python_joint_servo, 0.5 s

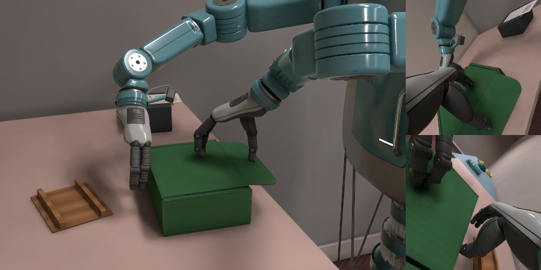R joints 93 17 -102 50 134 -49 -74, 629 -59 56, 11 8 -99, 8 99 9, 56, tips 15 11 124, 21 82 125, 4 82 125. L joints 106 9 -112 115 42 -70 100, 446 -56 88, 8 -3 -100, -92 37 -9, 87, tips 15 5 124, 21 -97 125, 4 -97 126. Torso joints 259. Base. Camera 733 835 525, -24 -89 -39, -97 26 0
right.servo_j([1.615, 0.301, -1.789, 0.875, 2.337, -0.855, -1.296])
right.gripper.move(0.056)
right.move_thumb(0.015, 0.011, 0.124)
right.move_index(0.021, 0.082, 0.125)
right.move_middle(0.004, 0.082, 0.125)
left.servo_j([1.844, 0.148, -1.956, 2.002, 0.725, -1.222, 1.752])
left.gripper.move(0.087)
left.move_thumb(0.015, 0.005, 0.124)
left.move_index(0.021, -0.097, 0.125)
left.move_middle(0.004, -0.097, 0.126)
torso.move(0.259)
base.move(0.000, 0.000, 0.000)

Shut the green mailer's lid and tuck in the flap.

right.servo_j([1.611, 0.296, -1.786, 0.863, 2.340, -0.860, -1.303])
right.move_index(0.021, 0.082, 0.126)
right.move_middle(0.004, 0.083, 0.125)
left.servo_j([1.591, 0.194, -2.024, 2.117, 0.081, -1.480, 1.886])
left.move_thumb(0.015, 0.004, 0.124)
left.move_index(0.021, -0.098, 0.125)
left.move_middle(0.004, -0.099, 0.126)
